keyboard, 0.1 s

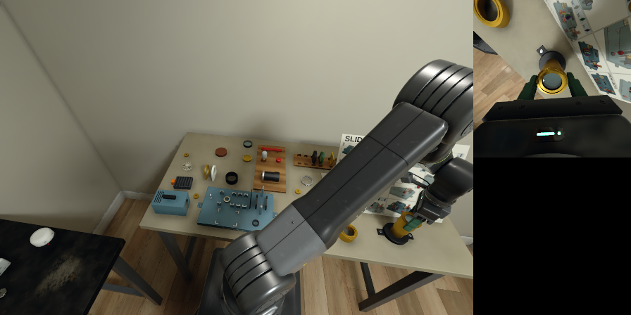R 577 648 356, -1 100 0, 66 1 75, 59. Base. Camera 751, 0 70 71, 100 0 0

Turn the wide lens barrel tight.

> z14
